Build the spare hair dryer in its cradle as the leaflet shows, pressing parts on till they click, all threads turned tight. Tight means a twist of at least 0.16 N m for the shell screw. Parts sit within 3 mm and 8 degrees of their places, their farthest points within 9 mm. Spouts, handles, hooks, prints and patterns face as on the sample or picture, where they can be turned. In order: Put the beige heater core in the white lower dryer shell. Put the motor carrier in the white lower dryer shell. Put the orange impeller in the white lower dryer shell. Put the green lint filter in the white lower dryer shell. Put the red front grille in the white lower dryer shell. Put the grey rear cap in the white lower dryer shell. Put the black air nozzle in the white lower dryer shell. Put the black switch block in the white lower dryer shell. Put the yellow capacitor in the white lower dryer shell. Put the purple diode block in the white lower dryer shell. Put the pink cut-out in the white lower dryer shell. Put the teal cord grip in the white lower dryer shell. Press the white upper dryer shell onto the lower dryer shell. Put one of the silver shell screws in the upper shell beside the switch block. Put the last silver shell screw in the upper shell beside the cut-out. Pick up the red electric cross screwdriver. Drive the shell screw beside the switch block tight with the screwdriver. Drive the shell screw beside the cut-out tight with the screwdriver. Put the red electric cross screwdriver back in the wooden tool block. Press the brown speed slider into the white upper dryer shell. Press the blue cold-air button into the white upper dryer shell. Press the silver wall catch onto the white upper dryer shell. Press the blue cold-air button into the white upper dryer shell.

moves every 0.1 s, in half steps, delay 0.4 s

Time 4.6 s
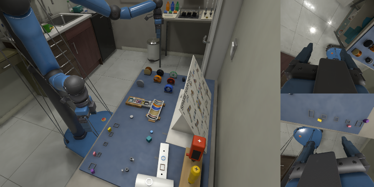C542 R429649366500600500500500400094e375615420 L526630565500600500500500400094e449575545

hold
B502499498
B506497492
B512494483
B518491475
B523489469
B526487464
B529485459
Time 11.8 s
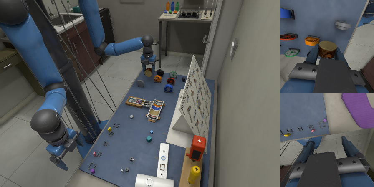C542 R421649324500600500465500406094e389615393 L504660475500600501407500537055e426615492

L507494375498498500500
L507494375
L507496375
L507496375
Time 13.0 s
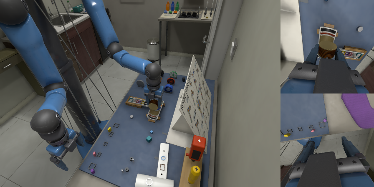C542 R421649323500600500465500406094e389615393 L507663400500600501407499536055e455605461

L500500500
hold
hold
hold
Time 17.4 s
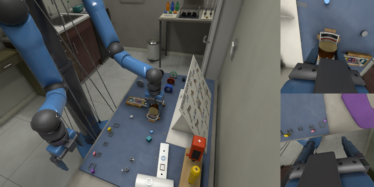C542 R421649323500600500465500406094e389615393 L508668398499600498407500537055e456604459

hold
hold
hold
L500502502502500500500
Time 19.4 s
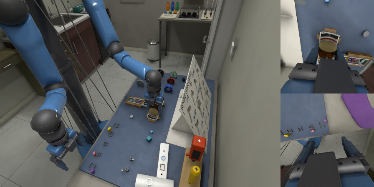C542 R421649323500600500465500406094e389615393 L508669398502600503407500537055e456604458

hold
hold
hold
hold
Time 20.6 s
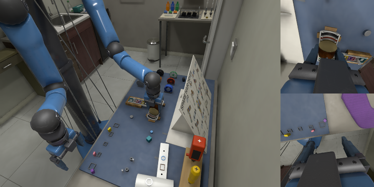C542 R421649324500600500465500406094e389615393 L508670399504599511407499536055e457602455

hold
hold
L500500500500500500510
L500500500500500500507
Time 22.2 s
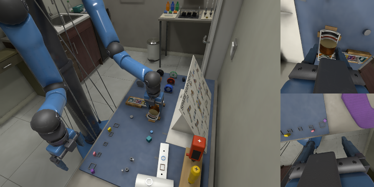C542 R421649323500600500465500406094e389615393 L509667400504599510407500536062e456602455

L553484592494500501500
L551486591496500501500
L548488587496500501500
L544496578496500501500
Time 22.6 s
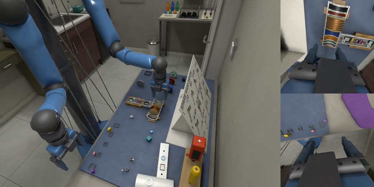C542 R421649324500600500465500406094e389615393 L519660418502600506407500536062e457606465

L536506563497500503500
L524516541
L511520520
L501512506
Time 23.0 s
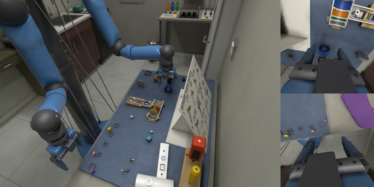C542 R421649324500600500465500406094e389615393 L530658438501600501407500536074e459608474

L500502500
hold
L500500500
hold
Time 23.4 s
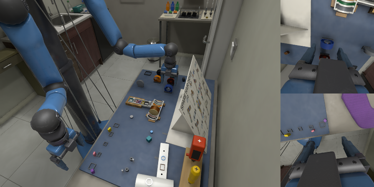C542 R421649324500600500465500406094e389615393 L534661446499600500407499536074e461607477

hold
hold
L500514500
L502530500
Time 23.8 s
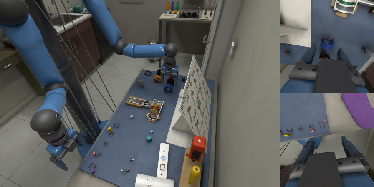C542 R421649324500600500465500406094e389615393 L534661445500600500407500536074e461607477

L502544500
L500550500
L498536500
L500516500500500498477
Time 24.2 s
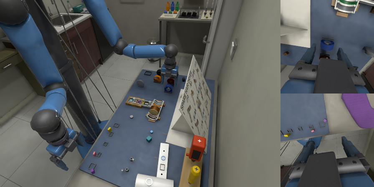C542 R421649324500600500465500406094e389615393 L534664445500600500407500536074e461607477

L500506500
hold
hold
hold
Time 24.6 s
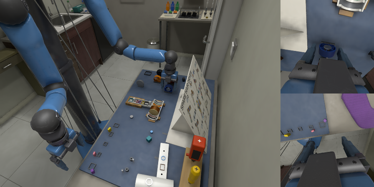C542 R421649324500600500465500406094e389615393 L534672445500600500407500536074e461607477

hold
L500498500
L500480498
L496464491500500500495
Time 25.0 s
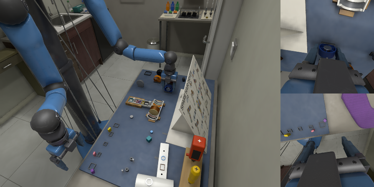C542 R421649324500600500465500406094e389615393 L534673445500600500407500536055e461607477

L476462461
L456470428
L446478412
L442486407
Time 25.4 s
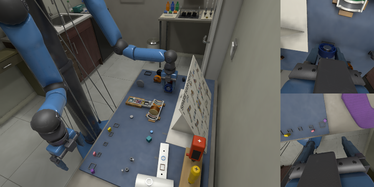C542 R421649324500600500465500406094e389615393 L534670445500600500407500536054e461608477

L442490407
L447492410
L452502421
L460512436
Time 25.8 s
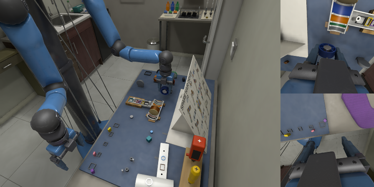C542 R421649324500600500465500406094e389615393 L525664429501600501407500536054e458608473

L476518459
L489520480
L495514495
L500504500
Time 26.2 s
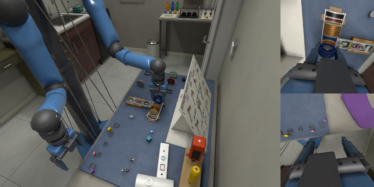C542 R421649324500600500465500406094e389615393 L513664410501600501407500536054e455607466

hold
hold
hold
hold
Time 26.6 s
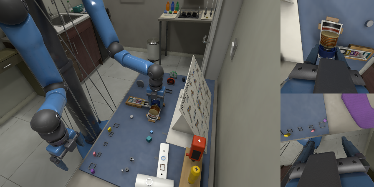C542 R421649323500600500465500406094e389615393 L511667406500600500407500536054e455606463

hold
hold
hold
L498502500
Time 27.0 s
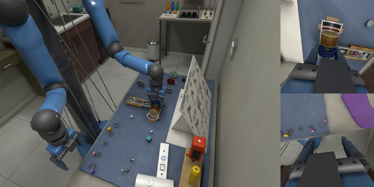C542 R421649324500600500465500406094e389615393 L511667406500600500407500536054e455606463

L498506500
L498510500
L500514500
L500516500
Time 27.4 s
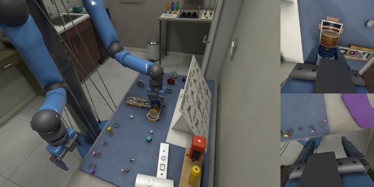C542 R421649324500600500465500406094e389615393 L511667406500600500407500536054e455606463

L500514500
L500508500
hold
hold
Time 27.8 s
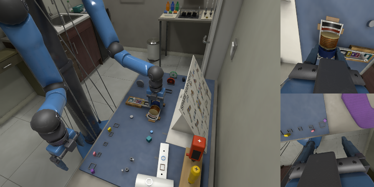C542 R421649324500600500465500406094e389615393 L511670406500600500407500536054e455606463

L500500500500498500510
L500500500500498500506
hold
hold
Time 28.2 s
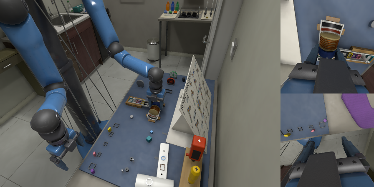C542 R421649324500600500465500406094e389615393 L511672406500600500407500536054e455606463

hold
hold
L499488502
L499468502
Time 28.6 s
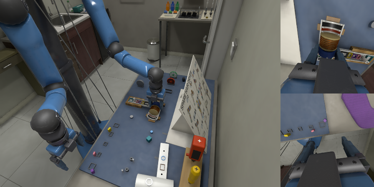C542 R421649324500600500465500406094e389615393 L511672406500600500406500535060e455606463

L502450516
L506440542
L509450572
L512470598
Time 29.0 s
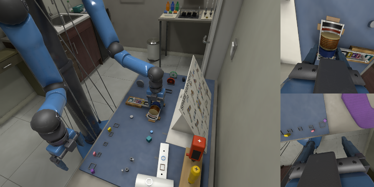C542 R421649324500600500465500406094e389615393 L511670406500600500406500535060e455606463

L513486614500502502514
L514494618
L514496616
L514496616
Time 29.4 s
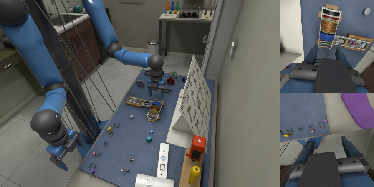C542 R421649323500600500465500406094e389615393 L512659418501600500406501535060e453608469

L516496616
L516496617
L514500610
L511510596
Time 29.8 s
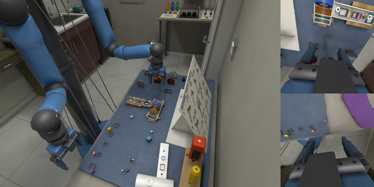C542 R421649324500600500465500406094e389615393 L515657444500600500407500536074e447612480

L509518572
L506524542
L502520518
L501510504
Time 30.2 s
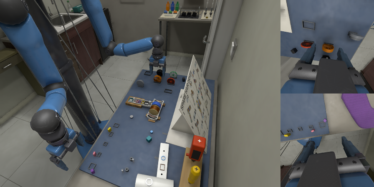C542 R421649324500600500465500406094e389615393 L518657468500600500407500536074e443614487

hold
hold
hold
hold
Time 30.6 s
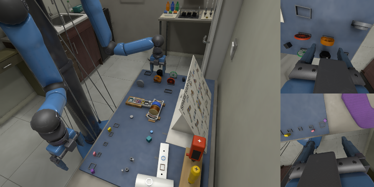C542 R421649324500600500465500406094e389615393 L519661476500600500407500536074e441614489

L500514500
L502528500
L501542498
L501550498
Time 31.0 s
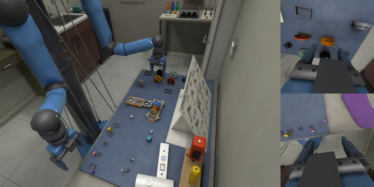C542 R421649324500600500465500406094e389615393 L519661476500600500407500536074e441614489

L500538500
L500518502500500498477
L498506500
hold
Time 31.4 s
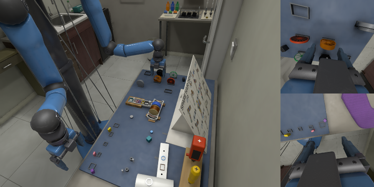C542 R421649324500600500465500406094e389615393 L519669476499600500407499536074e441614489

hold
hold
hold
L500496500
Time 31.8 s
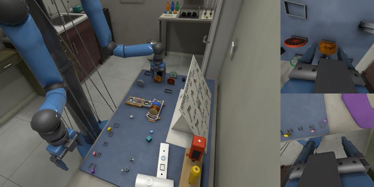C542 R421649324500600500465500406094e389615393 L519673476500600500407500536074e440614489

L500480498500500500495
L499464488
L496464451
L493472411
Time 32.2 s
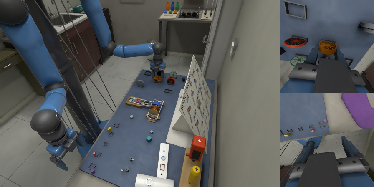C542 R421649324500600500465500406094e389615393 L519672476500600500407500536054e440614489

L490482391
L489490387
L489492385
L489494385
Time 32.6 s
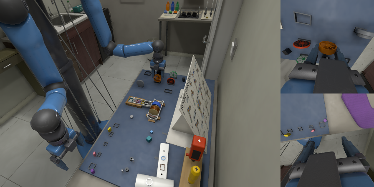C542 R421649324500600500465500406094e389615393 L519666468501600500407500536054e441614489

L489494387
L490494391
L490502401
L492510417
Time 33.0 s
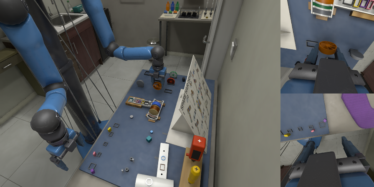C542 R421649323500600500465500406094e389615393 L516663443500600501407500536054e446613482

L495518448
L498522476
L501516494
hold
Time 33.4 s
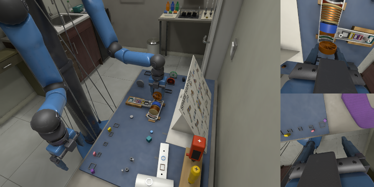C542 R421649324500600500465500406094e389615393 L514664420500600501407500536054e452609472

hold
hold
hold
hold
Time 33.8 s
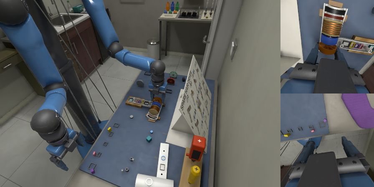C542 R421649324500600500465500406094e389615393 L514667415500600500407500536054e454608468

hold
hold
hold
L498502500
